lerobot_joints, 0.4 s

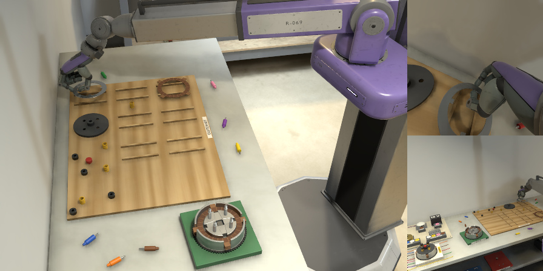R joints 33 82 287 24 -49 -20, 812 -396 900, 7 21 -98, 94 -34 0, 0, tips 18 33 105, 19 60 104, 7 33 75, -8 30 68, -17 31 60. Torso joints 705. Base. Camera 997 916 1847, -32 -67 -67, -90 43 0
{"j1.pos": 33.0, "j2.pos": 81.7, "j3.pos": 287.2, "j4.pos": 24.1, "j5.pos": -49.2, "j6.pos": -19.6, "grip.pos": 0, "thumb_x.pos": 18.1, "thumb_y.pos": 32.7, "thumb_z.pos": 104.5, "index_x.pos": 18.7, "index_y.pos": 59.7, "index_z.pos": 104.0, "middle_x.pos": 6.6, "middle_y.pos": 32.5, "middle_z.pos": 75.0, "ring_x.pos": -7.8, "ring_y.pos": 29.7, "ring_z.pos": 67.6, "little_x.pos": -17.2, "little_y.pos": 30.5, "little_z.pos": 60.1, "t1.pos": 704.7, "forward.pos": 0.0, "left.pos": 0.0, "turn_left.pos": 0.0}

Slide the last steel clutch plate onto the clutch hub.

{"j1.pos": 30.5, "j2.pos": 87.4, "j3.pos": 250.9, "j4.pos": 20.8, "j5.pos": -53.7, "j6.pos": -14.4, "grip.pos": 0, "thumb_x.pos": 18.4, "thumb_y.pos": 33.8, "thumb_z.pos": 102.7, "index_x.pos": 19.6, "index_y.pos": 57.1, "index_z.pos": 103.2, "middle_x.pos": 6.5, "middle_y.pos": 32.5, "middle_z.pos": 74.8, "ring_x.pos": -8.0, "ring_y.pos": 29.9, "ring_z.pos": 66.4, "little_x.pos": -15.9, "little_y.pos": 30.8, "little_z.pos": 61.6, "t1.pos": 704.7, "forward.pos": 0.0, "left.pos": -0.1, "turn_left.pos": 0.0}
